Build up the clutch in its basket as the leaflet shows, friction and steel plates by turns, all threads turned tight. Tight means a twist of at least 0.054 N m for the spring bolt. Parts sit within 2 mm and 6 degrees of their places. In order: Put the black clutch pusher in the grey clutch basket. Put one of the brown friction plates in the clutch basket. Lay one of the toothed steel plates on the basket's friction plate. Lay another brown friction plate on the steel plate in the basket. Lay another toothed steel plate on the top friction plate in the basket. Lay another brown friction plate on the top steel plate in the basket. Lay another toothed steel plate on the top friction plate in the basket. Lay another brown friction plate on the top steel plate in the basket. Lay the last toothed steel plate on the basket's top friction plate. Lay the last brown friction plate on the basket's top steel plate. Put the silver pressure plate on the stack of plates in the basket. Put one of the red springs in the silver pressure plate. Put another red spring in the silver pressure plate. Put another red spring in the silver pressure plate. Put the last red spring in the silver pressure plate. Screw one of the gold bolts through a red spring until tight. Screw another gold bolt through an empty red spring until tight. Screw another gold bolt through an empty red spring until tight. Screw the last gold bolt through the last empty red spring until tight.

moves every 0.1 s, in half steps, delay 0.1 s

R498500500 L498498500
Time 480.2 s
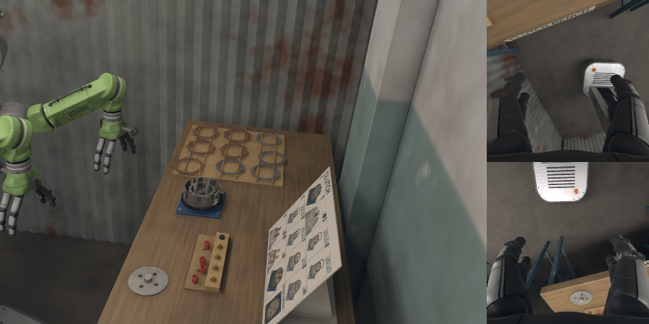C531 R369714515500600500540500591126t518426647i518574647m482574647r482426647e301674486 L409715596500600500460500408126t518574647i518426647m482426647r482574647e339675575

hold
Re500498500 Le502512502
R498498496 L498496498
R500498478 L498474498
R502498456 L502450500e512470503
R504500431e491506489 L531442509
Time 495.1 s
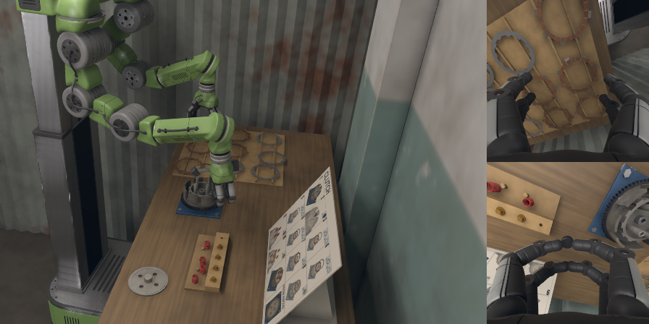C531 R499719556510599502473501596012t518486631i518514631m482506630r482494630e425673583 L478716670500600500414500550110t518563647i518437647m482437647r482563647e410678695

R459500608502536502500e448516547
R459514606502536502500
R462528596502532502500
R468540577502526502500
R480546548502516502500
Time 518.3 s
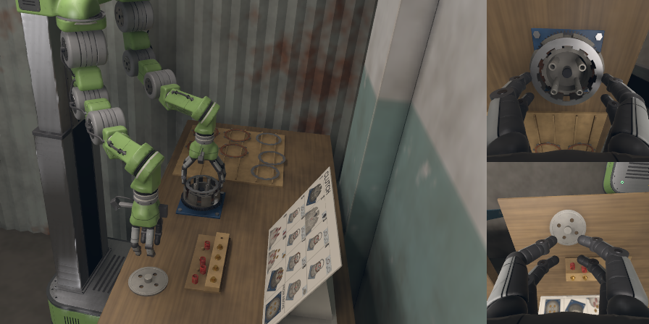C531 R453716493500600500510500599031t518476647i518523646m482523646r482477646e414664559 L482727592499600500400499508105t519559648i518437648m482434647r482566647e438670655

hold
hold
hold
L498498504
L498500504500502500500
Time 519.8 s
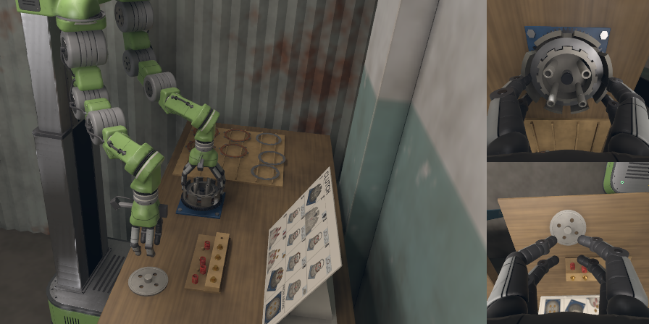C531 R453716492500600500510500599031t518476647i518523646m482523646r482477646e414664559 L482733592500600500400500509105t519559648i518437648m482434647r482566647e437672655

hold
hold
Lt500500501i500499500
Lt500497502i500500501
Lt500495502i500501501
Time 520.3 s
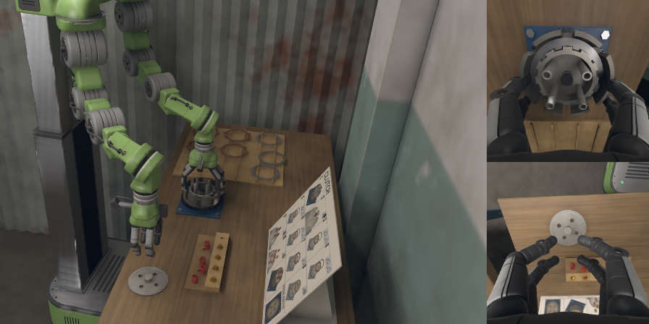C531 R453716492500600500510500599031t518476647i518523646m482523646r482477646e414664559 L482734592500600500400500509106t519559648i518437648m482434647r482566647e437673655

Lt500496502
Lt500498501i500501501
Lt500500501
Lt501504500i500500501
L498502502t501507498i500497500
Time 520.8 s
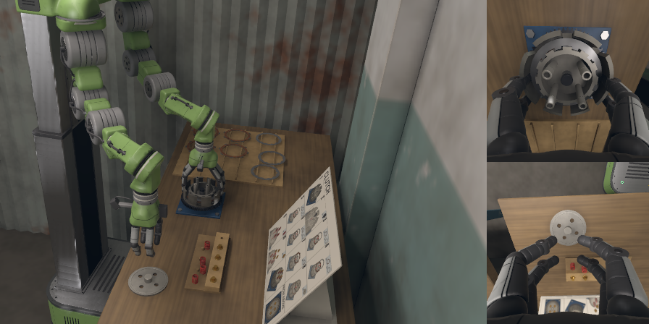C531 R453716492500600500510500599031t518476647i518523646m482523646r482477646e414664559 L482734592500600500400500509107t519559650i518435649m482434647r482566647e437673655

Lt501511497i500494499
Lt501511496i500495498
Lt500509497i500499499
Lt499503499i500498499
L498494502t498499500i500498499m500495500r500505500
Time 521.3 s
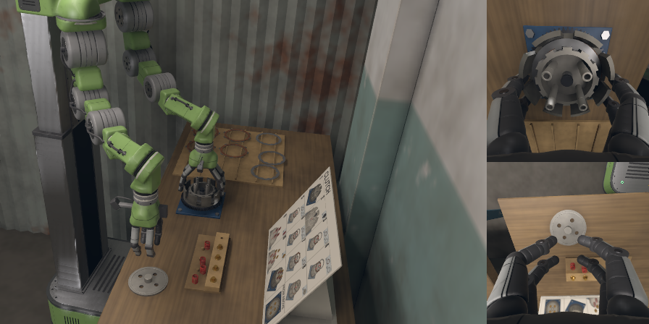C531 R453716492500600500510500599031t518476647i518523646m482523646r482477646e414664559 L482735592500600501400500509124t520571647i518431648m482434647r482566647e437673655

L498472502t499499501
L501450508t499499500m500496500r500504500
L504442528502494500500e503484508
L511450555506486501500e502492522
L521474586510480501500
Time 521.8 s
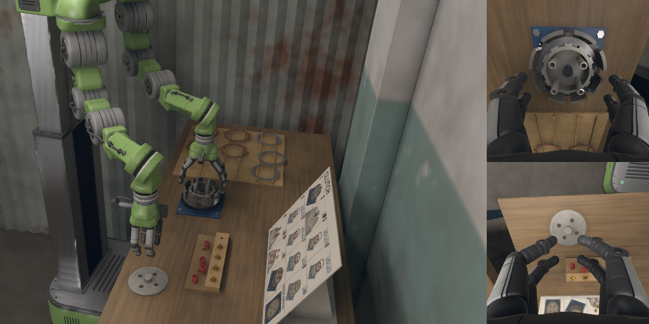C531 R453716492500600500510500599031t518476647i518523646m482523646r482477646e414664559 L483726594500600501400500508126t518571647i518429647m482429647r482571647e437670656

L528500610512476501500
L530514620514472501500
L533516622514472501500
L532516620514472503500
L530516620514472503500
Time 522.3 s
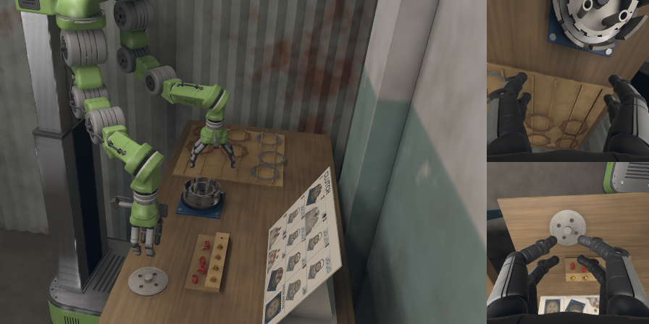C531 R453716493500600500510500599031t518476647i518523646m482523646r482477646e414664559 L490725621499599510401500486126t518571646i518429647m482429647r482571647e436672669

L530516620516472505500e507506536
L530516620514472505500e511508531
L532514620514472505500e515504531
L532514620514472505500e519502529
L530514614512474505500e522502526
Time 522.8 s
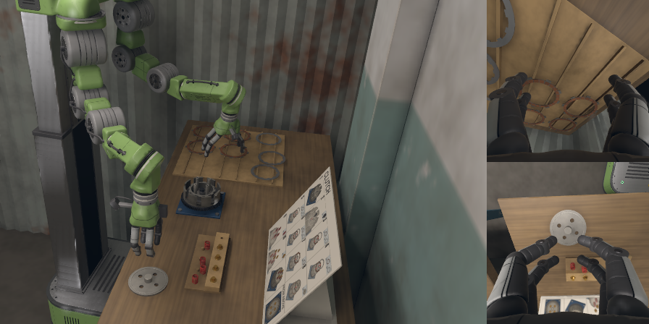C531 R453716492500600500510500599031t518476647i518523646m482523646r482477646e414664559 L498729652491597520408499461126t518571646i518429647m482429647r482571647e437673679

L529514606512476505500e524502524
L523514584510480503500e524504518
Re502500498 L515514561506486501500e517508513
L507514536504492502500
L501514516
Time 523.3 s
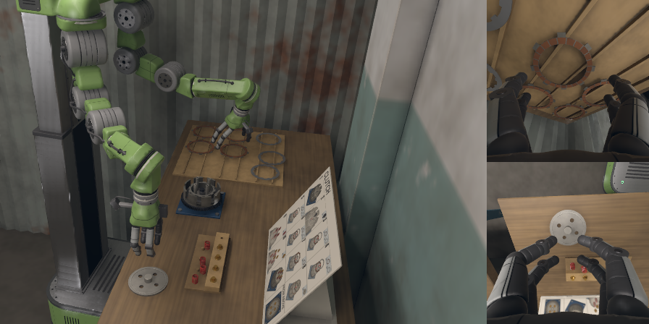C531 R453716492500600500510500599031t518476647i518523646m482523646r482477646e414664558 L505733677482595526418499443126t518571646i518429647m482429647r482571647e443674685

L500510504
L498506502
hold
L498500502
hold
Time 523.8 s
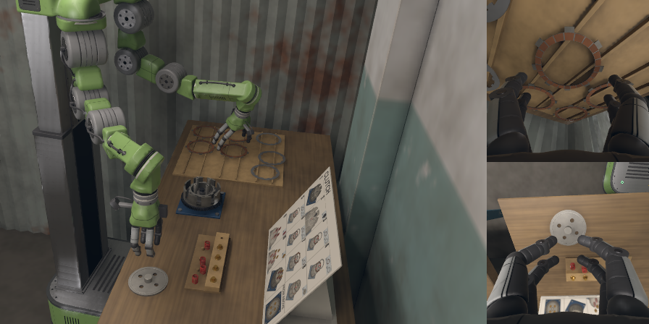C531 R453716492500600500510500599031t518476647i518523646m482523646r482477646e414664559 L505735679481595527418500442126t518571646i518429647m482429647r482571647e443675685

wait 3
L498514500
L500528500
L500528500
L500520502
L498512502
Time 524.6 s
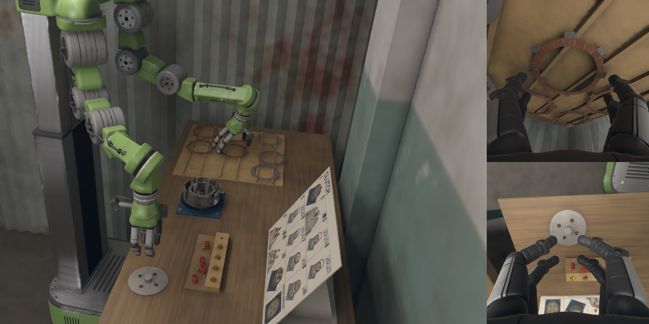C531 R453716492500600500510500599031t518476647i518523646m482523646r482477646e414664559 L505740678481594527418499442126t518571646i518429647m482429647r482571647e444677685

L498506502
L498502502
hold
L498500502
hold
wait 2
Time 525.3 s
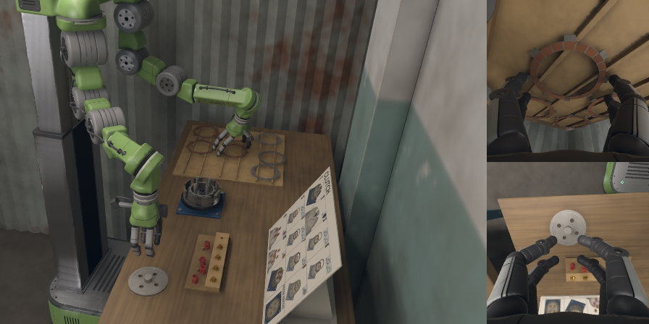C531 R453716492500600500510500599031t518476647i518523646m482523646r482477646e414664559 L506742678481595527418500442126t518571646i518429647m482429647r482571647e444678685

Lt500497501i500502500
Lt500492503i500506502
Li500506502
Lt500494502i500508502
Lt500494502
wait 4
L496476494500502500500
L492452481500504500500
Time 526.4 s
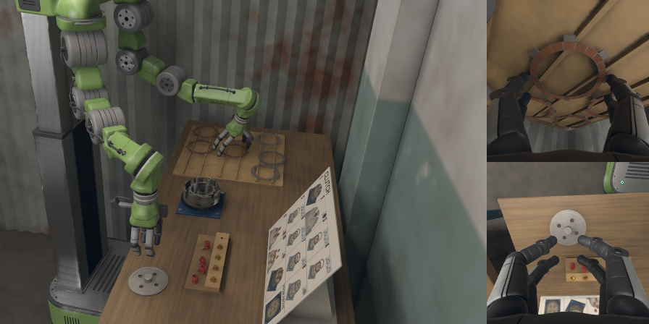C531 R453716492500600500510500599031t518476647i518523646m482523646r482477646e414664559 L505742678481595526418499442119t518567649i518432647m482429647r482571647e444678685

L483446447500512498500
L473456416500520500500
L469460398500524500500
L469462392500524502500
L468464388500526502500
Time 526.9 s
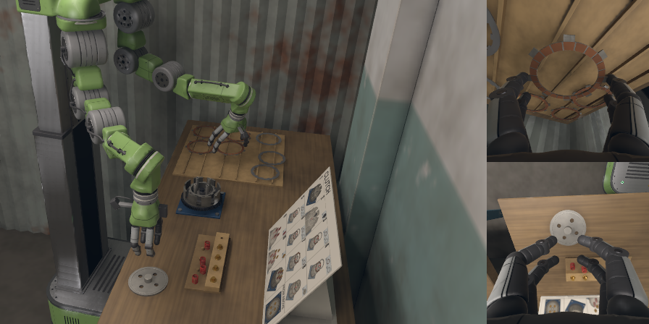C531 R453716492500600500510500599031t518476647i518523646m482523646r482477646e414664559 L501730662485595529411500454119t518567649i518431647m482429647r482571647e441671679

Re502502500 L468464390500526500500e502456448
L466466390498526500500e501460444
L466466390498526500500
L464472389498526502500
Re502498498 L466476386498526500500e506482429
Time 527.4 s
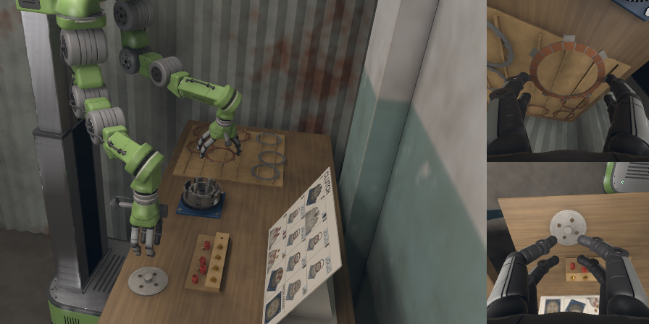C531 R453716492500600500510500599031t518476647i518523646m482523646r482477646e414664559 L493721632492594532403500477119t518567649i518431647m482429647r482571647e441661665

L466486386498526500500
L466492386498526500500
L469500392498524500500
L472510404498522500500
L480524435496516500500
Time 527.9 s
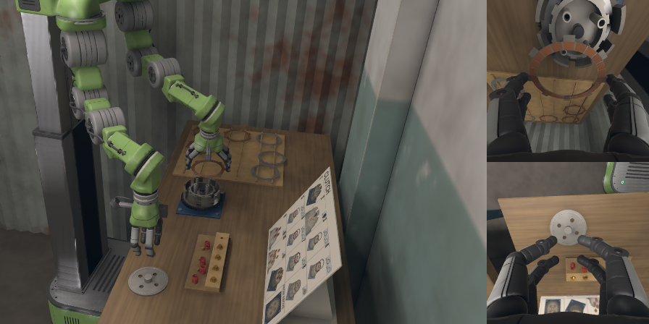C531 R453716492500600500510500599031t518476647i518523646m482523646r482477646e414664559 L485718601499594534400499500119t518567649i518431647m482429647r482571647e442655644

L489534467496510498500
L495534490
L498522500
L500512504
hold
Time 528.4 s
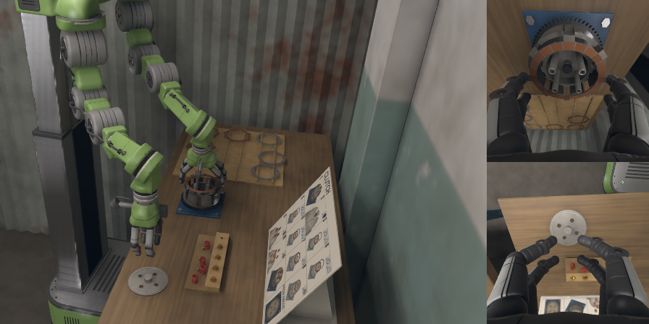C531 R453716492500600500510500599031t518476647i518523646m482523646r482477646e414664559 L482725591502594533400500508119t518567649i518431647m482429647r482571647e442657637

hold
L498500502
hold
Re502498498 Le502506498
hold
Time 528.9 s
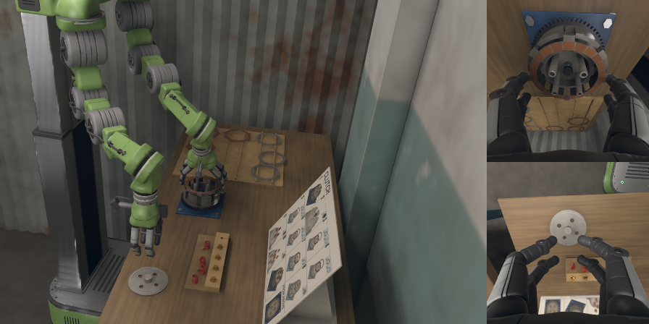C531 R453716492500600500510500599031t518476647i518523646m482523646r482477646e414664559 L482726591503594533400500508119t518567649i518431647m482429647r482571647e442657637

hold
L498498502500500502500
L498500502502500502500
L498502502
L496504504
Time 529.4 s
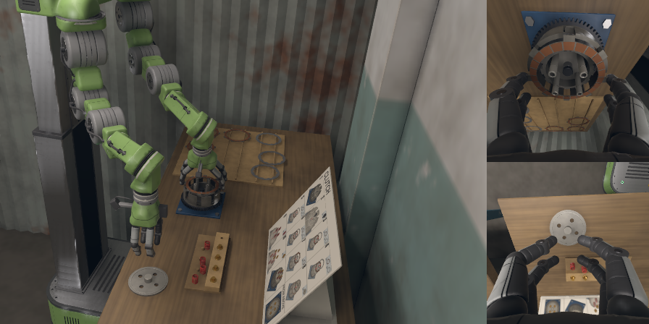C531 R453716492500600500510500599031t518476647i518523646m482523646r482477646e414664559 L482726591502594533400499508119t518567649i518431647m482429647r482571647e443657636

L498508504
L498512504
L498516502
L498518502
L498516502
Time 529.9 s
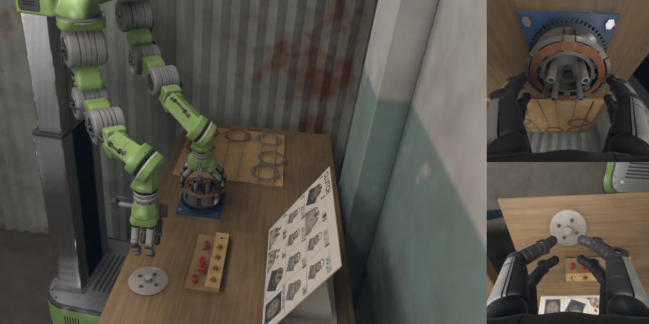C531 R453716492500600500510500599031t518476647i518523646m482523646r482477646e414664559 L482729591502594534400499508119t518567649i518431647m482429647r482571647e443659636

L496514504
L496508502
L498508502
hold
hold
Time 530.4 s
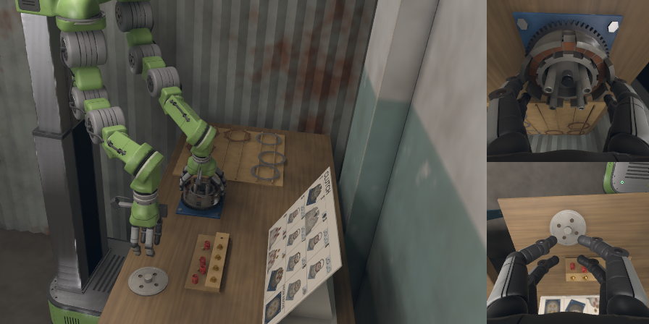C531 R453716493500600500510500599031t518476647i518523646m482523646r482477646e414664559 L482733591502594533400499509120t518567648i518431647m482429647r482571647e443660636

hold
Lt500501501i500501501
Lt500498502i500503502
Lt500496502i500503502
Lt500496502i500503502
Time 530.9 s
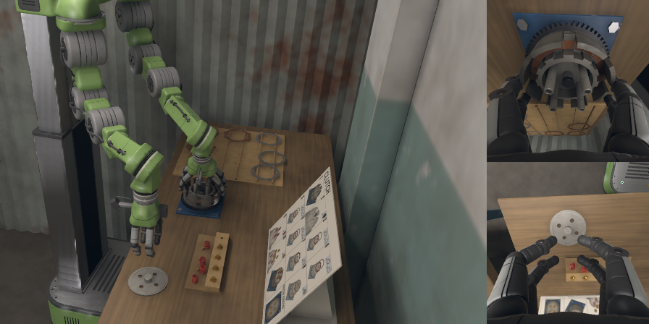C531 R453716492500600500510500599031t518476647i518523646m482523646r482477646e414664559 L482733591502594533400499509125t518571648i518430647m482429647r482571647e443660636

Lt501498501i500502501
Lt501499501i500502501
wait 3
L498474504t501501498i500499499m500505500r500495500
L501450508t501496500i500506502m500507502r500493502
L520442526496498500500t500492502i500513504m500514504r500486504
L544452550492498501500t500487503i500520504m500519504r500481504e516502541
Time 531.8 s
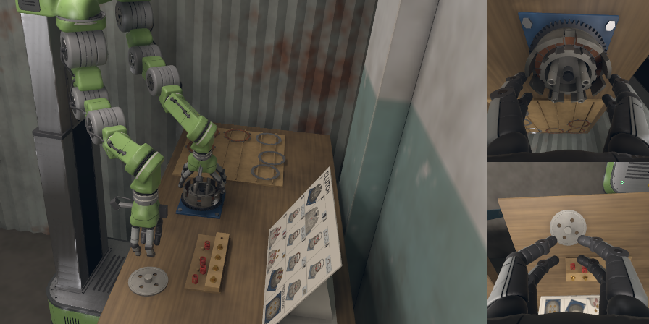C531 R453716492500600500510500599031t518476647i518523646m482523646r482477646e414664559 L483728591502594533400499509126t519572647i518429647m482433647r482567647e443658637

L568472570488496501500t500502498i500497498m500498498r500503498e525518554
L581492583486496501500t500503497i500494496r500508497e531528560
L588508589486496501500i500492497m500492497r500508497
L588514587486498501500t500494501i500507501m500506501r500493501
L588518585486498499500t500499499i500499499m500498499r500502499
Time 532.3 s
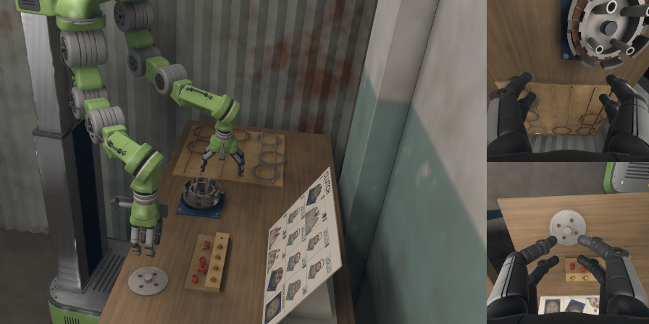C531 R453716493500600500510500599031t518476647i518523646m482523646r482477646e414664559 L501723608500598522400499506116t518567647i518435647m482436647r482564648e448663652

L586522585486498499500t500500499m500496499
L584524585486496499500
L584526585486496497500t500501500
L581524581486498497500
L573522574486498499500
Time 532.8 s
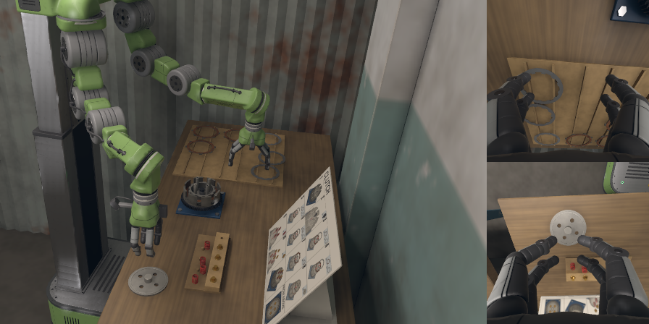C531 R453716492500600500510500599031t518476647i518523646m482523646r482477646e414664559 L524729630499600509400499503116t518566646i518434647m482434647r482565647e458668665

L557520557488498499500
L542520543492498497500
L522518522
L505514510
L498508502
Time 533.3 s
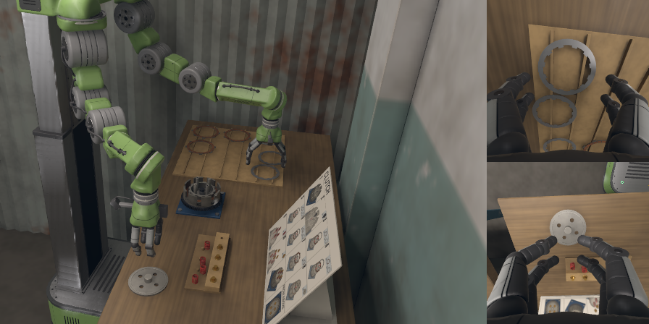C531 R454716492500600500510500599031t518476647i518523646m482523646r482477646e414664559 L538735643499600500400499502116t518566647i518434647m482434647r482566647e467668672

L498504502
L498502502
hold
hold
hold
